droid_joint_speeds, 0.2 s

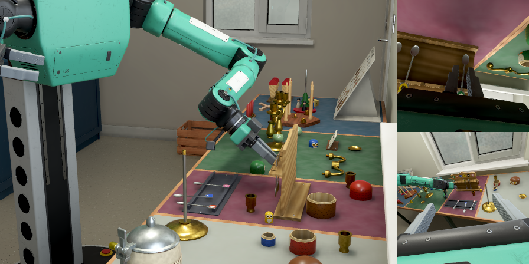R joints -5 24 50 142 -77 89 -19, 369 -326 364, 62 76 -23, 75 -65 -12, 110. L joints 57 37 -85 106 11 -89 99, 635 202 81, 69 32 -65, -42 91 0, 16. Torso joints 613. Camera 1446 -1033 566, -63 73 -27, 76 65 -1

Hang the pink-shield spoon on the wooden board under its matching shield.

[0.00, 0.00, 0.00, 0.00, 0.00, 0.00, 0.00, 0.00, -0.01, -0.06, 0.22, 0.00, 0.69, -0.05, -0.22, 0.83, 0.000]
